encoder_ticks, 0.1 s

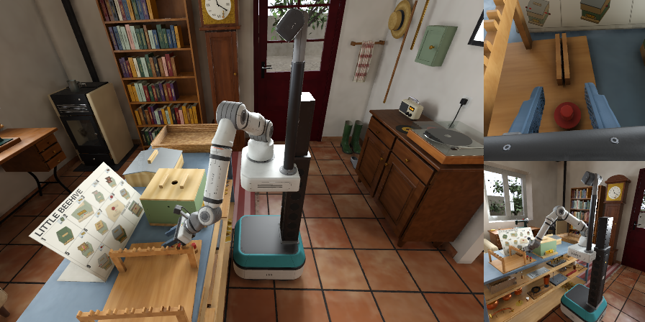R joints -69 52 95 -89 48 -40, 446 545 910, 82 6 -57, 7 -100 0, 45. Torso joints 545. Base. Camera 105 1107 1647, 5 -83 -55, -100 -3 -4
1262,2643,3133,1033,2598,1590,45,545,0,0,2048

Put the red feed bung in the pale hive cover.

1262,2658,3127,1028,2599,1597,45,545,0,0,2048
